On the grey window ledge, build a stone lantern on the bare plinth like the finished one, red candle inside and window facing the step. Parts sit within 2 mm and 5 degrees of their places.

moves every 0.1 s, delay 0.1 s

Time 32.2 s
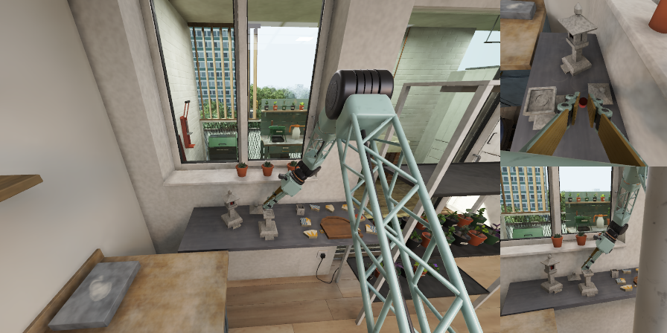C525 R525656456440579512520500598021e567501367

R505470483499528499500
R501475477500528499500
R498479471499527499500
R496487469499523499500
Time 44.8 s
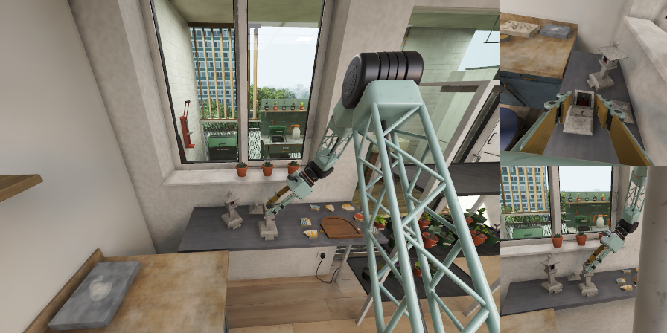C525 R525645434429570496494499600062e573496362

hold
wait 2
R505491500
R509482501500501500500
R507471504500504500500
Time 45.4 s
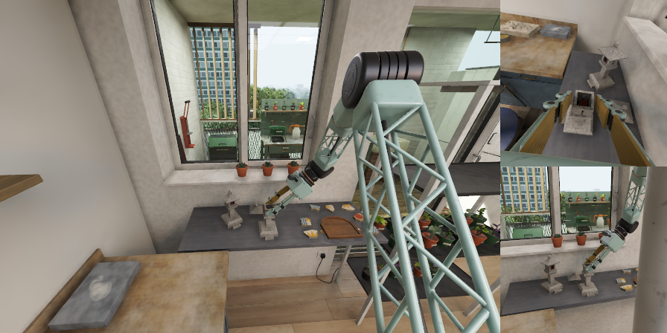C525 R526644433429570496494499600062e573495361

R498467510500507500500
R482472518500510500500
R469484527500512500486
R465501535500515500500
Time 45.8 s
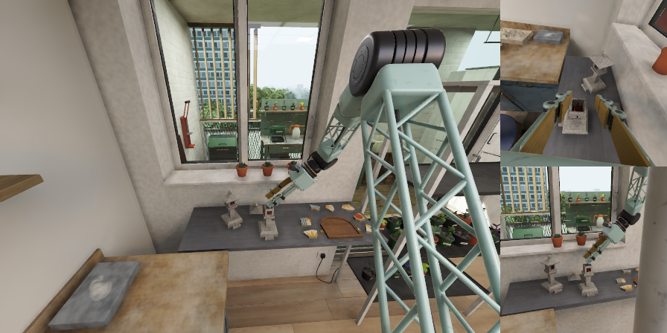C525 R525632438429570503503499600062e571488355

R472513539500516501500
R484524540501517501500
R494532541501518501500
R502536537502518501500
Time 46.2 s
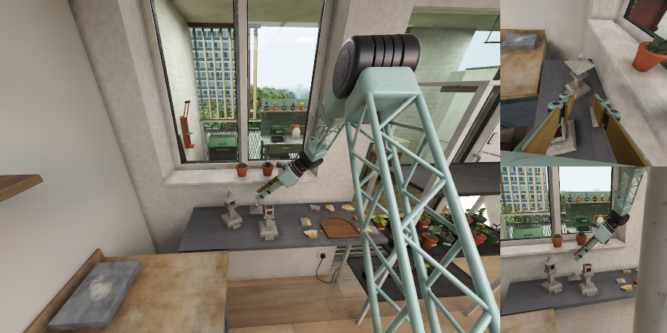C525 R512637455432571518527501596048e563493360

R507539534502516501500
R508539527502513500500
R507536522502511499500
R502528514501507499500
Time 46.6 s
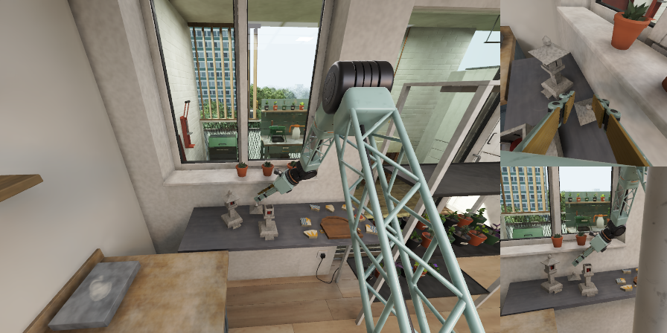C525 R514653468436570532545501589048e563503369

R499520508501504499500
R499512505
R499507502
R499504501
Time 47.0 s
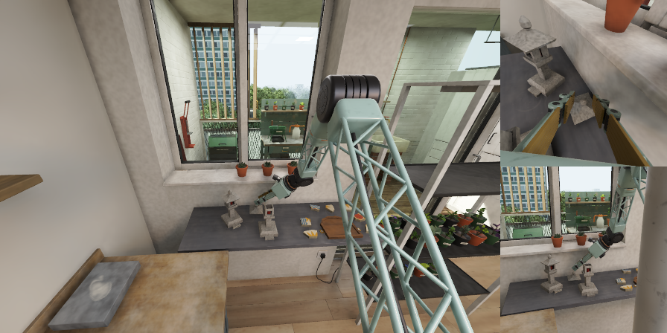C525 R514660472437570535549500587048e562506373

R499503500
hold
hold
hold
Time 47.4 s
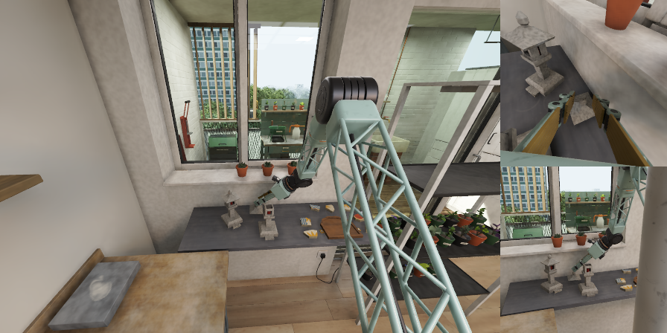C525 R514662472438570535549500587048e562507373

R498506502
R496512504
R493516505
R493515504
R494514503501501500500
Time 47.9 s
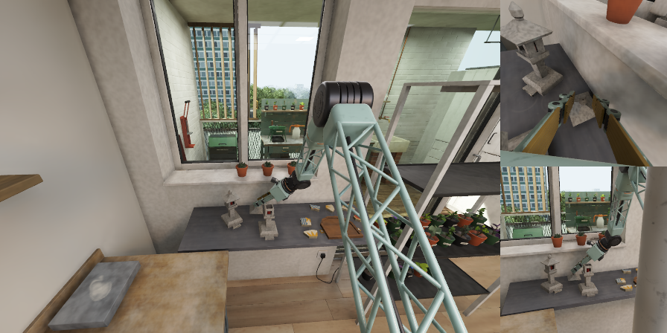C525 R512666473438570535549500587048e561510376

R496511503
hold
R499501500
hold
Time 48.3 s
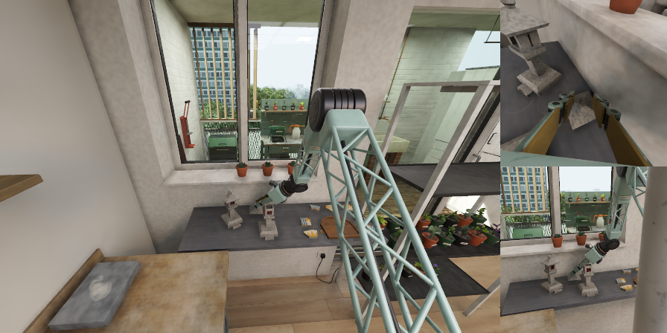C525 R510670475438570536550499587048e559513378

R500500500500500500462
hold
hold
hold
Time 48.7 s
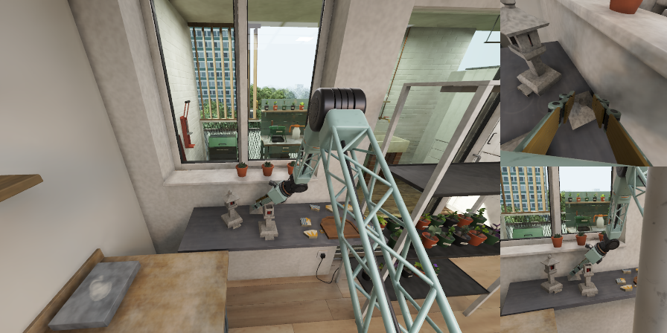C525 R510670474438570536550499587045e559513378

hold
hold
hold
hold
R500490500
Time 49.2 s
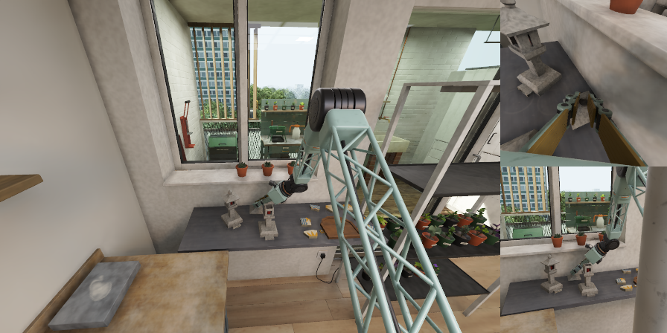C525 R510670474438570536550499587021e559513378

R500478500
R502463498
R504454496500499500500
R507449491500498500500
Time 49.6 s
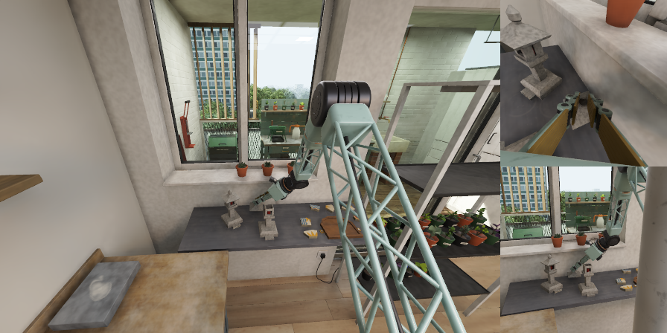C525 R511659474438570537550499586021e560504371

R509448486500497500500
R510450479
R512453473499497501500
R513458467499497501500
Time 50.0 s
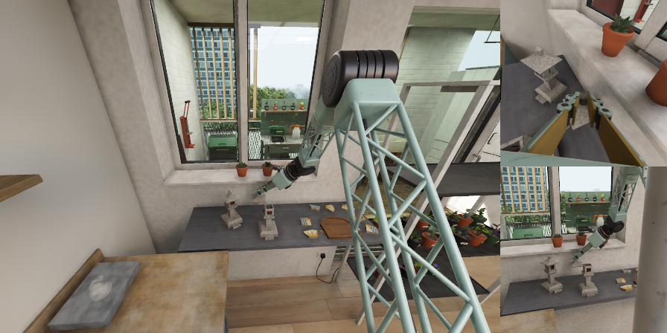C525 R514641469438570535548499588021e561493361

R514463463499497501500
R514469457499497501500
R515476454499497500500
R513485454499497500500
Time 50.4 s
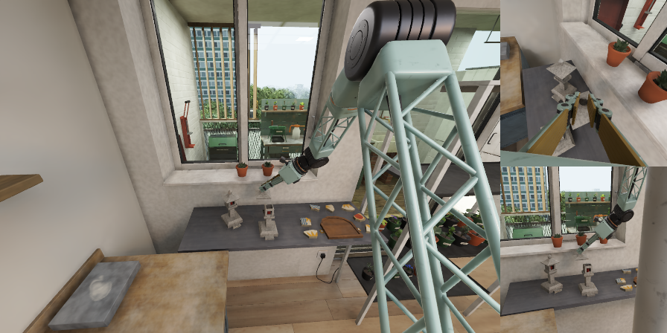C525 R520625453437570534546499589021e564479345

R512493457
R509502467
R506508478
R503510489498498500500
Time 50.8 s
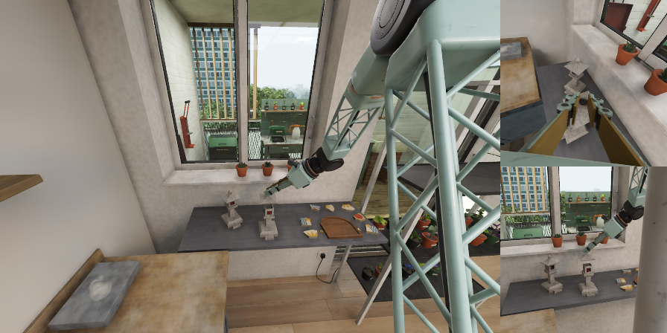C525 R525621436436569534545498589021e567471334

R501507495
R500504499
R500502499
R500501499
